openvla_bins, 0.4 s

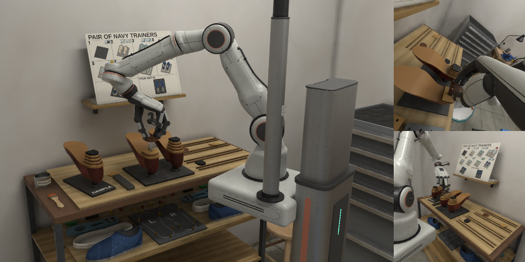R -190 13 1731, 0 95 30, 92 -12 38, 28, tips 22 47 176, 33 93 178, 9 99 179, -14 61 79, -31 59 72. Base. Camera 717, 0 -96 -29

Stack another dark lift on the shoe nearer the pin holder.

128 129 128 128 128 128 24 128 128 128 128 128 128 128 128 128 128 128 128 128 128 128 128 128 128
